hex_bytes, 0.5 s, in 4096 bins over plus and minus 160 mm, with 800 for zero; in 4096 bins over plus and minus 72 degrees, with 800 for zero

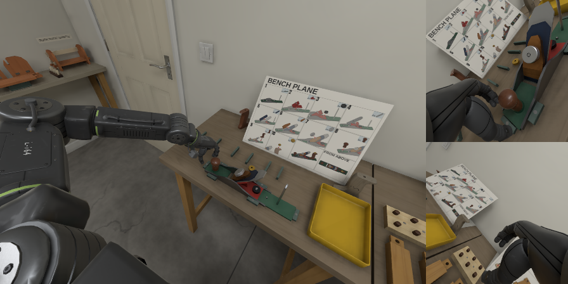R 530 337 66, 12 91 40, 25 -42 87, 52, tips 11 7 104, 18 72 105, 3 72 105, -8 31 50, -17 32 45. L -16 472 427, 0 100 0, -83 0 -56, 42, tips 13 -12 105, 17 -65 105, 5 -66 106, -8 -33 55, -17 -33 50. Base. Camera 1379, 0 67 74, 100 0 0

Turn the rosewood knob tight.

7F37F47FD8008008005BC8008008008008008008008008008008008008008008008977E07F980080080075980080080080B8368048008008008008008008008008008037FC7FE
